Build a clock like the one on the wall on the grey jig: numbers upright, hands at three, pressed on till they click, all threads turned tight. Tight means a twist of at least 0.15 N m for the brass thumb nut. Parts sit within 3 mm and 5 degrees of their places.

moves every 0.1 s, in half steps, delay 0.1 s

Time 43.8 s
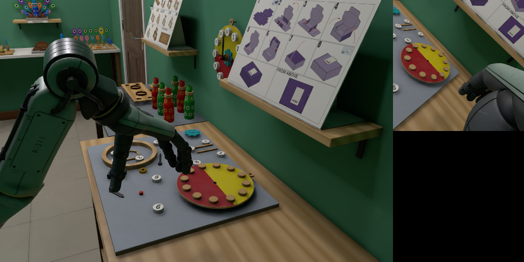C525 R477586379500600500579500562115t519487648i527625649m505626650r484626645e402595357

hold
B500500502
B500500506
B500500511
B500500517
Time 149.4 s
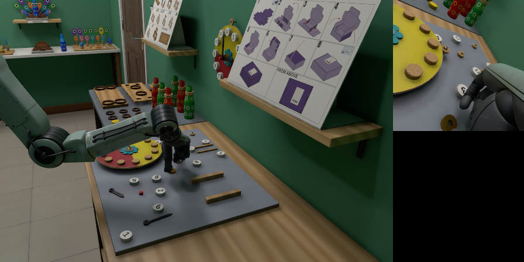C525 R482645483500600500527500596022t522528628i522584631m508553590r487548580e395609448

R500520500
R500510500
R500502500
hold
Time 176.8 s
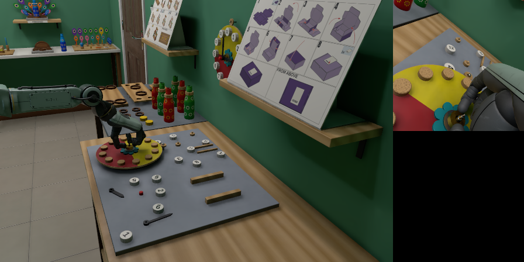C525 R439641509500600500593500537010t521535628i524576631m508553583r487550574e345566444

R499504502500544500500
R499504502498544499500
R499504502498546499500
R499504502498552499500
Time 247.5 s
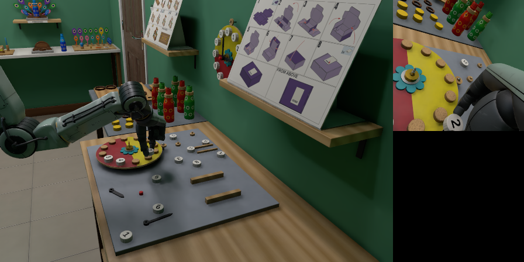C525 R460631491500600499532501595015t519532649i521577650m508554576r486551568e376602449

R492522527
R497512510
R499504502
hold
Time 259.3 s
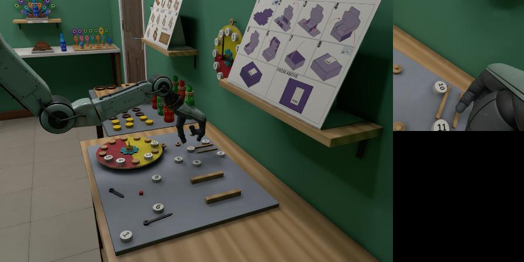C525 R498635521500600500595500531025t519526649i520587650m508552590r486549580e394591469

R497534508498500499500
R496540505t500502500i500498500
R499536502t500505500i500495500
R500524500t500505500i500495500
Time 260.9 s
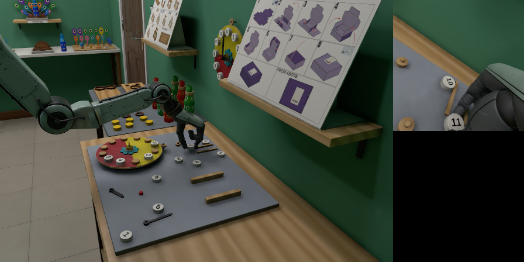C525 R497641522501600500595500531013t520533649i521578650m508552583r486549574e393592469

R453460509500516500500
R432462513500520500500m500500496r500501497
R418464515499524502500
R412468515499528502500m500501497r500501497
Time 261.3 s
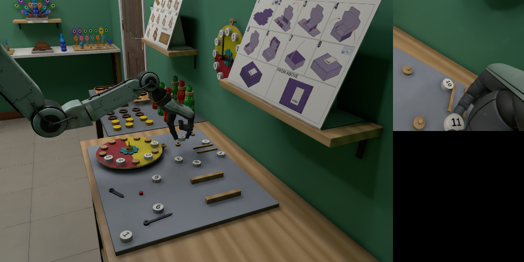C525 R485633525501600500598499520013t520533649i521578650m508552578r486550571e387595470

R411476517499530502500
R410490519500530503500
R411502517500528503500m500501499r500501499
R422518513499524502500
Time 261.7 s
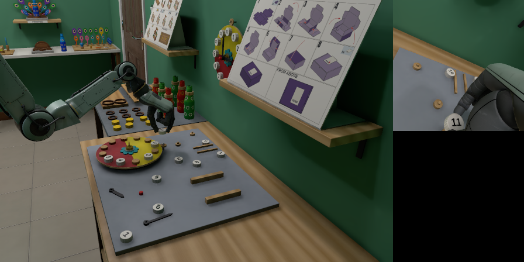C525 R464629529501600501600499495014t520533649i521578650m508554576r486551568e373599470

R436530511499520502500
R458530508499514502500
R476524504499508502500
R489514501
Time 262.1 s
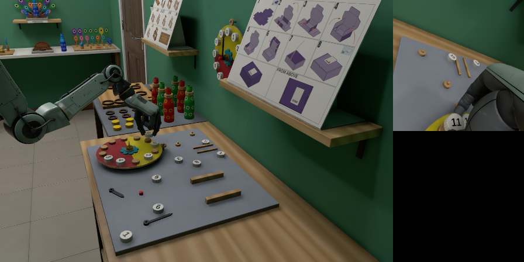C525 R454634530501600500599499484014t520533649i521578650m508554576r486552568e368601469

hold
hold
R500508503500498500500
R500518503502496501500
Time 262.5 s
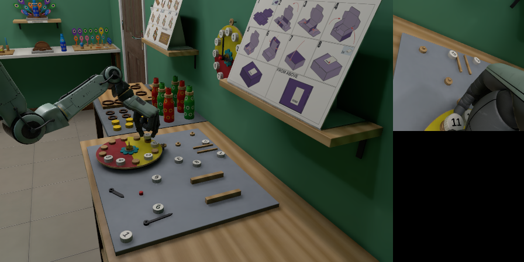C525 R453635531500600500599500484014t520533649i521578650m508554576r486552568e367601469

R499522502
R500518500
hold
R500502500
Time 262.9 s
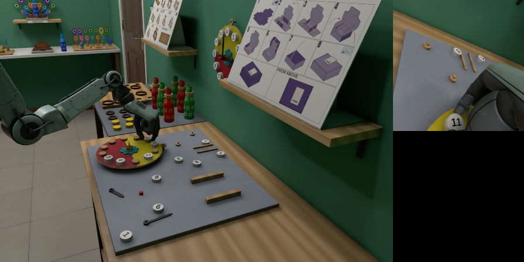C525 R453639531500600500599500485014t519533649i521578650m508554576r486552568e367601468

hold
hold
Rt501507499i501494499
Rt500501500i500499500
Rt500499500i500501500
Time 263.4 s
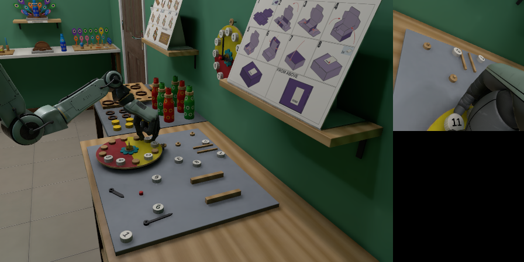C525 R453639531500600500599500485015t519533649i521579650m508554576r486552568e367601468

hold
Rt500499500i500501500
Rt500499500
Rt500495500i499505500m500500501r500500501
Rm500499506r500498505
Rt500497500i499503500m500499507r500499506
Rm500500507r500499506
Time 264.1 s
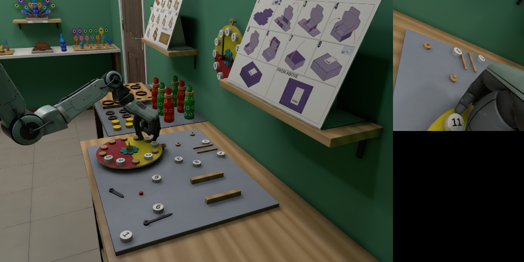C525 R453639531500600500599500485022t519528649i520584650m508554577r486551569e367601468

Rt501500500m500500504r500499506
Rr500498505
R500494500m500500503r500499504
R500486500
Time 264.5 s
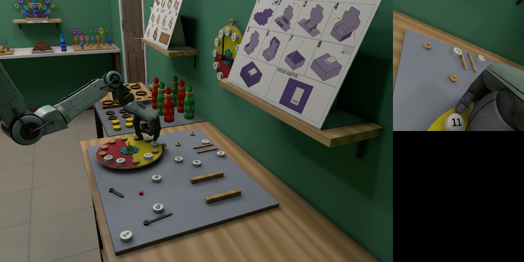C525 R453639531500600500599500485022t519528649i520585651m508553584r486549578e367601468

R500476500m500500503
R500464500i500499499m500500503r500500501
R510460490t500498500i500502499
R528466474m500500502
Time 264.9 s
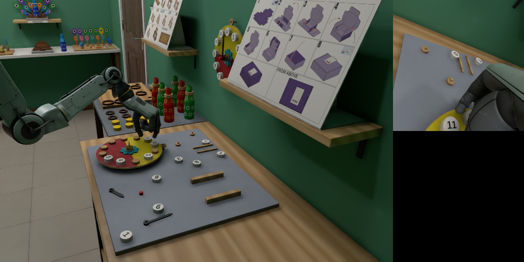C525 R453633531500600501599500485022t520528649i520584650m508553588r486549579e368601469

R546476457
R560484445
R565492439
R566498437
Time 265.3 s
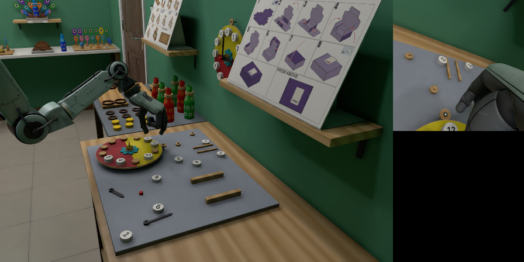C525 R462628522500600501599501485025t520526649i520587650m508553589r486549580e372600468

R566504437
R563512438
R557520443
R550524452
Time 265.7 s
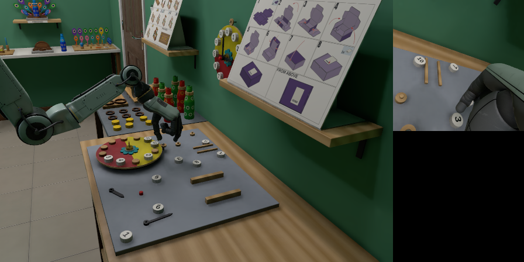C525 R478630507499600501599501486025t520526649i520587650m508553589r486549580e379599464

R537524465
R523522477
R511516489
hold
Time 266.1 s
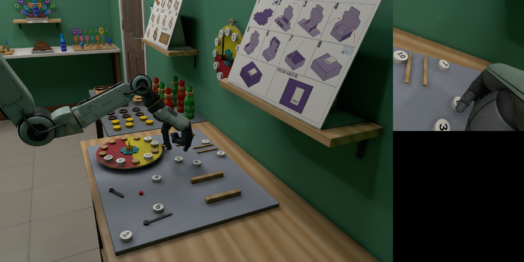C525 R486635500499600501599501485025t520526649i520587650m508553589r486549580e381599462

hold
hold
R499510504498500499500
R500522510
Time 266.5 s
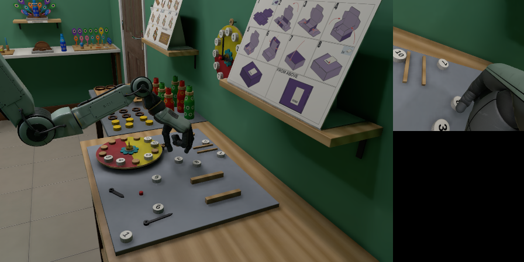C525 R486636500500600500599500485025t520526649i520587650m508553589r486549580e380599463

R500534510
R499538504t500503500i500499500
R500534500t500506500i500496500
R500524500
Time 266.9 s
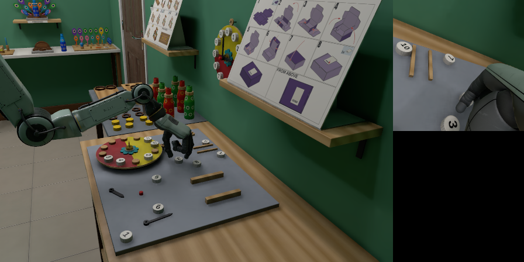C525 R486644501500600500599500485022t520528649i520586650m508553589r486549580e379599462

R500512500t500505500i500496500
Rt500504500i501496500
Rt500504500
Rt499504500i500496500
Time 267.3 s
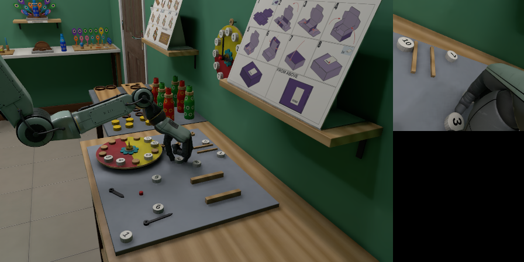C525 R486645501500600500599500485015t520533649i520582650m508553589r486549580e379599462

R500500500t500503499i500498500
Rt500507498i500493499m500500497r500500497
R500498500t502511496i502489497m500500496r500500496
R500488500i502488497
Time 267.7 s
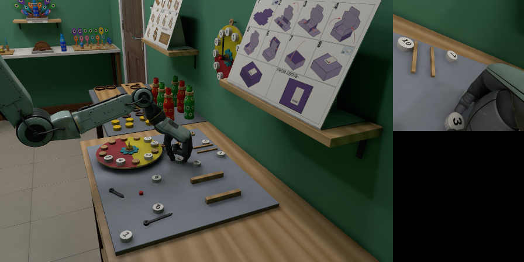C525 R486645501500600500599500485013t519535649i520581650m508553588r486549578e379599462

R500476500t501512497i502487497m500500496r500500497
R500460500m500500496r500500497
R497448500500498500500r500500497
R484450495500482500500m500500496r500501497
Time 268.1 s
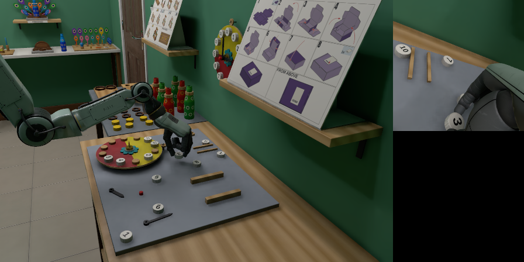C525 R486639501500600500599500486013t520535648i521580650m508553583r486549574e380599463

R469458488500464500500m500500496r500501497
R458468483500452500500
R452474480500446500500t502512497m500500497r500501497
R451480482499442502500
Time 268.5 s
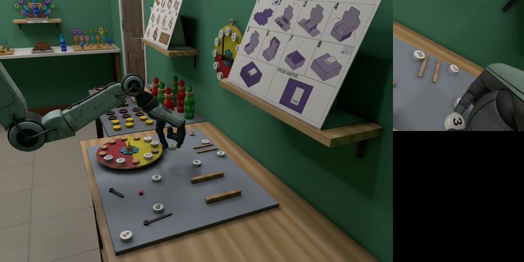C525 R478630498501600500599499514013t520535648i520580650m509553578r486550571e375601459

R451484482499440502500m500501498r500501497
R451492482500442503500
R449498481500442503500
R449500481502442501500
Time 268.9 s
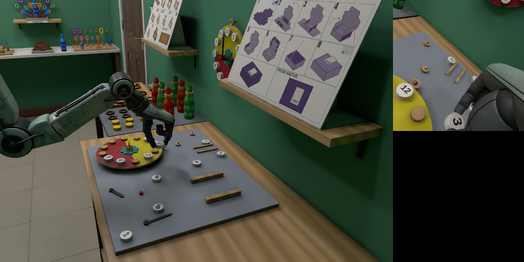C525 R466627494501600499580500560013t520535648i520580650m508554576r486551568e368603452

R449504481500442503500
R451510482500442503500
R451518482500442503500
R455524483500446503500
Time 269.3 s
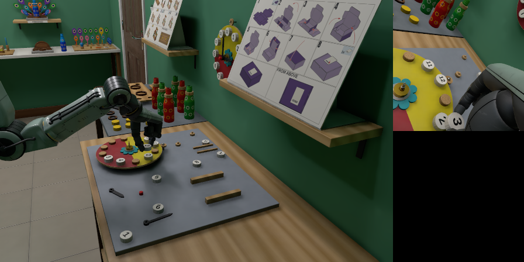C525 R455629490501600500547499588013t520535648i520580650m508554576r486551567e366604449

R461528485499454502500
R471530488499468502500
R482526494500480503500
R491514498500490503500
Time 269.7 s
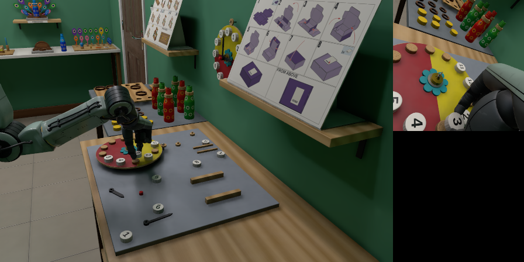C525 R449634488501600500522500597013t520535648i520580650m508554576r486551567e365604448

hold
hold
R500510497500502500500
R498518496500504500500
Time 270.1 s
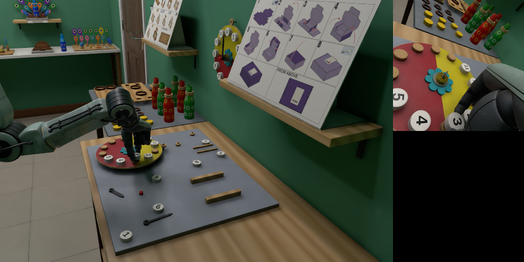C525 R448635488500600500521500598013t520535648i520580650m508554576r486551567e366604448

R498522496499504502500
R498518499
R500512500
hold
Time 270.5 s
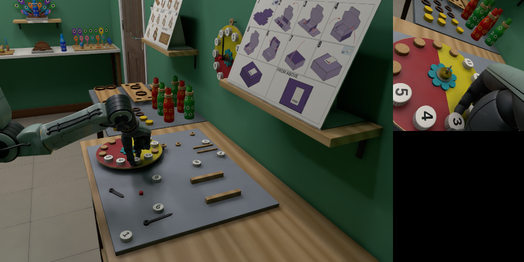C525 R448639487500600500523500597013t520535648i520580650m508554576r486551567e364604448

hold
Rt501509498i501491498r500501500
Rt500503499i500497499r500501500
R500500500t500499500i500501500r500499500
Rr500499500
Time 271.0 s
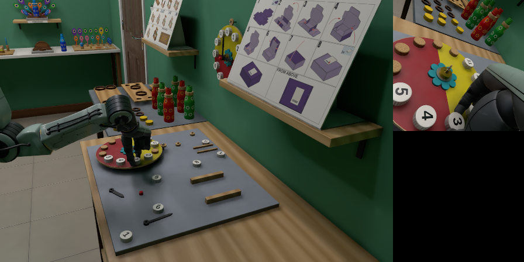C525 R448639487500600500523500597014t520535648i520580650m508554576r486552567e364604448

Rt500499500i500501500
Ri500501500
Rt500497500i500503500
hold
Ri500501500m500500501r500500501
Rt500497500m500499506r500499506
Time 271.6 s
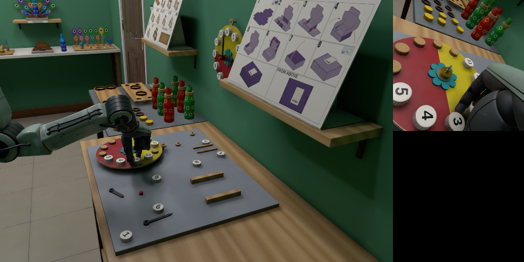C525 R448639487500600500523501597019t520531648i520584650m508554576r486551567e364604448

Rm500498509r500497507
Rm500498509r500498508
R500498500m499500507r500499506
R500490500m499500503r500500505
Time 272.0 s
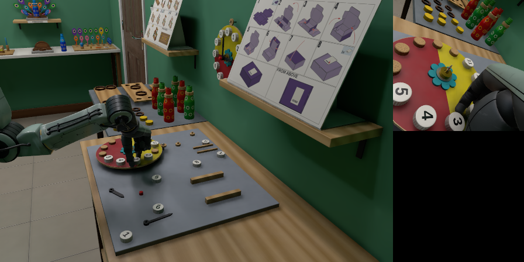C525 R448639487500600500523501597020t520529648i520584650m508552585r486548576e364604448

R500482500m500500503
R500470500m500500502
R504460501t500497500i499502500
R532462505500498500500
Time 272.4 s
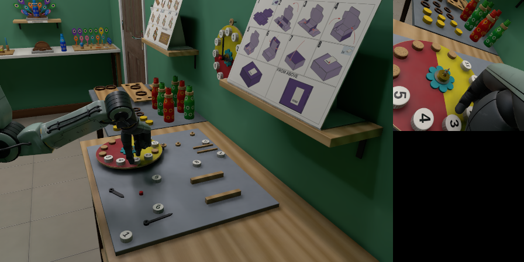C525 R448635487500600500523500597020t520528648i520584650m508552589r486548579e365604448

R565470510500494500500i499502500
R591482513500492500500
R603490514500490500500
R603498514500490500500
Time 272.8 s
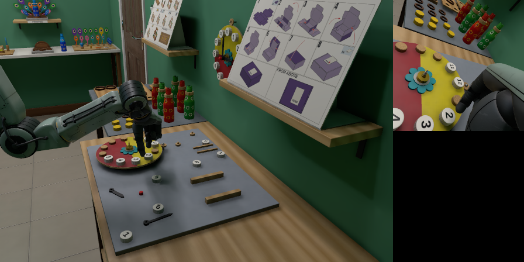C525 R461629489500600500520500598024t520526648i520586650m508552589r486548579e379601449

R600504514501490498500
R594508512501492498500
R590510511501492498500
R583512511500492497500
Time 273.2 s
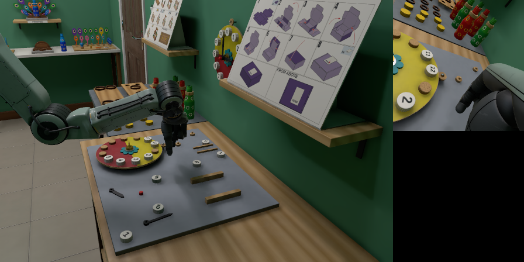C525 R483630492499600500512500599024t520526648i520586650m508552589r486548579e401590452

R571514510500494497500
R564516509500496497500
R552518508500496497500
R538518507501496498500
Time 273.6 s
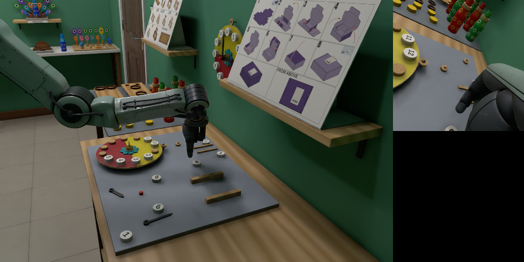C525 R501633494499600499506501600024t520526648i520586650m508552589r486548579e420575454

R520514503
hold
hold
R494510501500498497500
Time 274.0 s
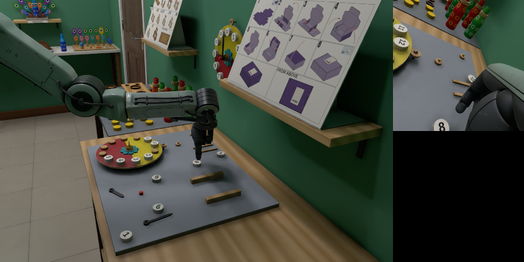C525 R505635495499600500505500600024t520526648i520586650m508552589r486548579e423571454

R492522501500494497500
R492534501500494500500
R494540501500496500500t500502500i500498500
R497536500t500505500i501495500
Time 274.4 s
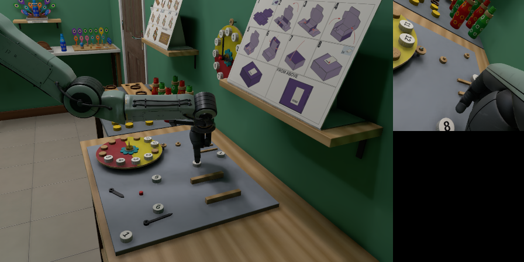C525 R503641495500600500502500600024t520526648i520586650m508552589r486548579e423571455

R498524499
R500510500t500504500i501495500
R500504500t500503500i500495500
Rt500503500
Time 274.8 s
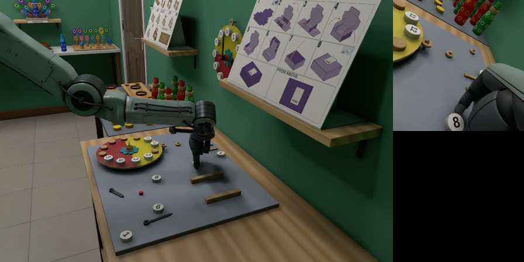C525 R503645495500600500501500600017t520531648i521581650m508552589r486548579e424571455

Rt500503500i500495500
R500500500t500502499i500497499
Rt500506499i501493498m500500497r500501498
Rt501511497i502489496m500500496r500500496
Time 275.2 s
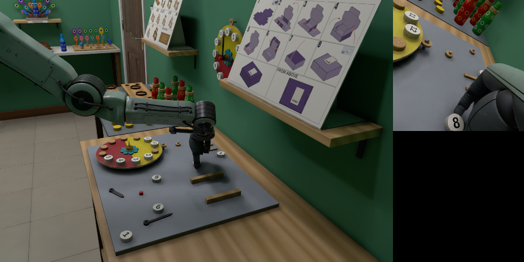C525 R503645495500600500501500600015t520531648i520579650m508552589r486548579e424571455

R489492504500508500500t501512497
R475484509500516500500t501513497i501489497m500500496r500500497
R465482513500520500500m500500496r500500497
R461480515500522500500m500500496r500500497
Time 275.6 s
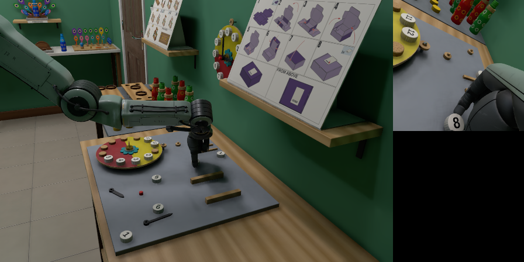C525 R501644496500600500507500600013t520532648i521578649m508552585r486548575e419576455

R459480514500524500500m500500496r500501497
R458480515500526500500m500500496r500501497
R451480518500530500500
R447478520500532500500m500501497r500501497
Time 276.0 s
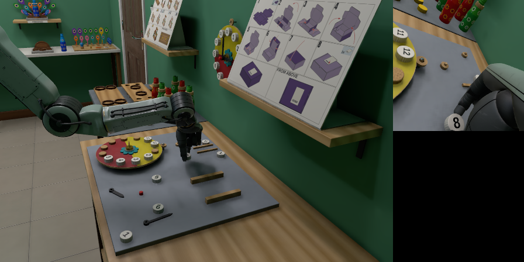C525 R491639499501600500528500596013t520533648i521578649m508552579r486549571e400591455

R443476521502534501500
R436472524502540501500
R428472525500544500500m500501499r500501498
R422472528500546500500
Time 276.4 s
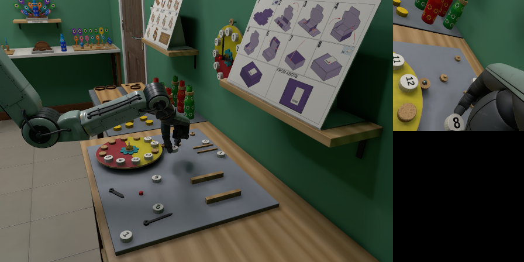C525 R479634503501600500551500586014t520533648i521578649m508553577r486550569e387597455

R417472532499550502500
R414474532500552503500
R416476531502552501500
R417476529500552500500
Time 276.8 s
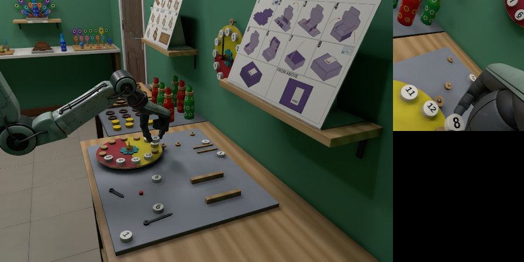C525 R461627510501600500579500561014t520533648i521578649m508554576r486551567e368603455

R416484531499552502500
R417494532500552503500
R418508530502552501500
R420524529500552500500
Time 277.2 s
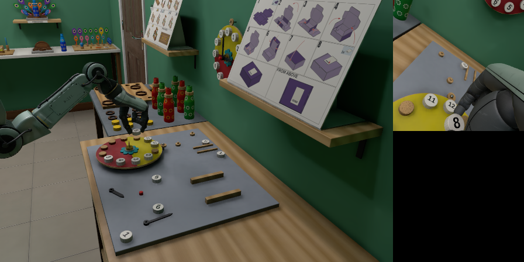C525 R441624517501600500598499521014t520533648i521578649m508554576r486551567e354605453

R421536530499550502500
R424544530500546503500
R435542525500540503500
R454534517498530503500
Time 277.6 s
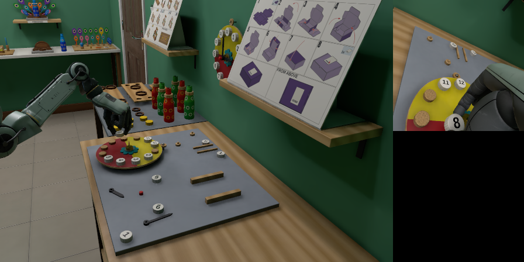C525 R424631523502600501599498484014t520533648i521578649m508554576r486551567e352605454

R471524511498518503500
hold
hold
R500500500
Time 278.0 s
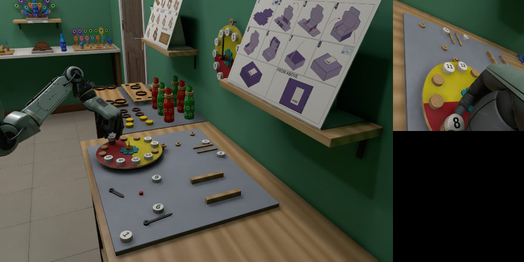C525 R419635525502600500596498473014t520533648i521578649m508554576r486551567e352605456

hold
R499504502
R499512502502498501500
R499518502502496501500
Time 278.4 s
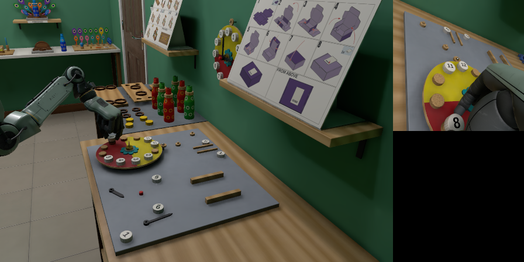C525 R418637525501600500596499473014t520533648i521578649m508554576r486551567e352605456

R499518502
R500516500
hold
hold
